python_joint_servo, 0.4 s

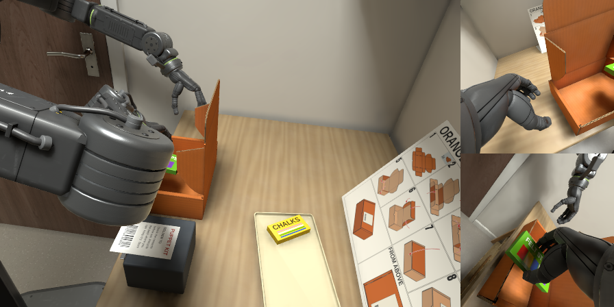R joints 72 21 -111 118 22 -57 49, 380 57 961, 24 -10 -97, 40 91 0, 50, tips 13 9 104, 17 72 106, 3 72 105, -10 67 102, -23 68 91. L joints 29 65 -51 103 80 -35 15, 480 242 970, -12 -41 -91, -96 29 0, 46, tips 13 -10 104, 17 -68 105, 3 -69 105, -10 -69 102, -24 -70 92. Torso joints 864. Base. Camera 394 -565 1442, 21 77 -60, 97 -21 7
right.servo_j([1.264, 0.367, -1.938, 2.059, 0.391, -1.002, 0.859])
right.gripper.move(0.050)
right.move_thumb(0.013, 0.009, 0.104)
right.move_index(0.017, 0.072, 0.106)
right.move_middle(0.003, 0.072, 0.105)
right.move_ring(-0.010, 0.067, 0.102)
right.move_little(-0.023, 0.068, 0.091)
left.servo_j([0.506, 1.142, -0.890, 1.803, 1.398, -0.619, 0.257])
left.gripper.move(0.046)
left.move_thumb(0.013, -0.010, 0.104)
left.move_index(0.017, -0.068, 0.105)
left.move_middle(0.003, -0.069, 0.105)
left.move_ring(-0.010, -0.069, 0.102)
left.move_little(-0.024, -0.070, 0.092)
torso.move(0.864)
base.move(0.000, 0.000, 0.000)

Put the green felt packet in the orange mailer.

right.servo_j([1.292, 0.280, -1.933, 1.800, 0.521, -0.806, 0.720])
right.gripper.move(0.035)
right.move_thumb(0.013, 0.028, 0.102)
right.move_index(0.018, 0.060, 0.104)
right.move_middle(0.003, 0.066, 0.105)
right.move_ring(-0.011, 0.066, 0.102)
left.servo_j([0.506, 1.141, -0.890, 1.802, 1.400, -0.619, 0.255])
left.move_thumb(0.012, -0.010, 0.104)
left.move_middle(0.003, -0.068, 0.105)
left.move_ring(-0.010, -0.068, 0.102)
